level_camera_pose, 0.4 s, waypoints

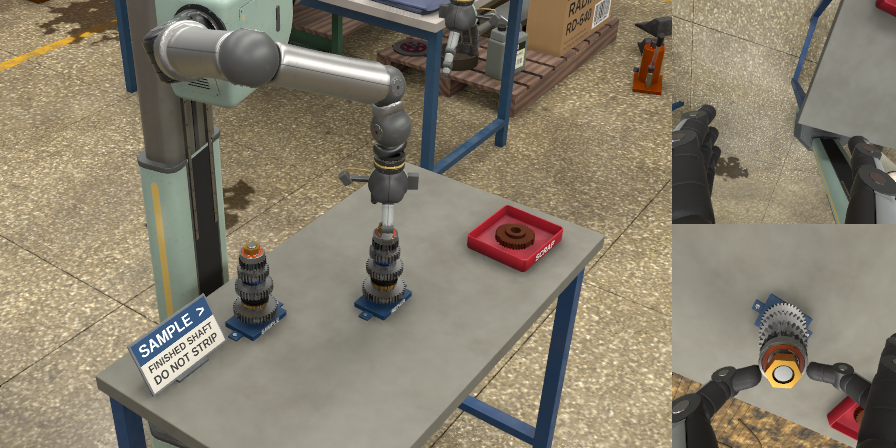R 101 1046 1534, -1 100 1, 3 -1 100, 40, tips 0 -30 129, 23 99 132, 0 28 131, -23 101 130. L 300 943 2132, 0 100 0, -43 0 -91, 126, tips 0 76 145, 23 -74 147, 0 -74 147, -23 -74 147. Base. Camera 2048, 0 56 83, 100 0 0
R525762633499600501503499600040t500500500i500500500m500500500r500500500 L575736783500600500457500409126t500500500i500500500m500500500r500500500 B500500500

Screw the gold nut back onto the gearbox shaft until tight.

R525762633499600500427499568040i500502499r500501499
